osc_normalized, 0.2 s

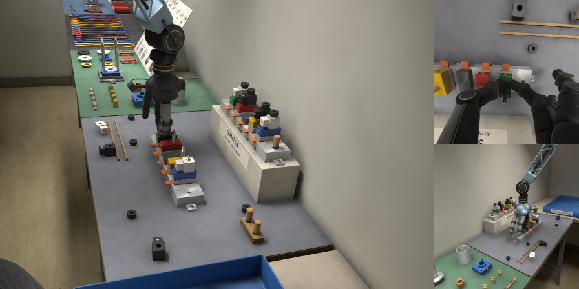R 628 -238 89, 0 1 -100, 39 92 1, 6, tips 0 -16 176, 30 100 174, 0 14 179, -30 104 172. Camera -73 -1199 681, 62 63 -47, 74 -66 9

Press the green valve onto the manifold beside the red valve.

[0.000, 0.000, 0.000, 0.000, 0.000, 0.000, 0.81, 0.000, -0.113, 0.040, 0.000, 0.087, -0.063, 0.000, 0.159, 0.065, 0.000, 0.055, -0.041]
